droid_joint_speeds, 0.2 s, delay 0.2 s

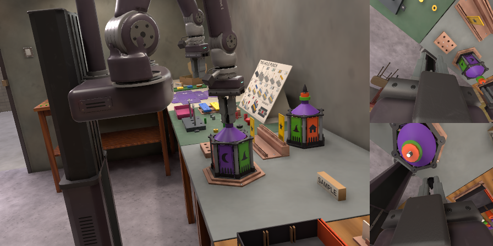R joints -27 17 36 118 -2 9 -27, 303 -68 213, 0 -1 -100, 82 -57 0, 14. L joints 32 3 31 121 0 26 -1, 291 331 298, 0 0 -100, 52 -85 0, 26. Torso joints 856. Base. Camera 84 -974 475, 9 96 -27, 99 -13 -11

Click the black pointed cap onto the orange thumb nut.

[-0.40, 0.14, -0.25, -0.35, 0.02, 0.48, 0.52, 1.00, 0.00, 0.00, 0.00, 0.00, 0.00, 0.00, 0.00, 0.72, 0.000, 0.000, 0.000, 0.00]
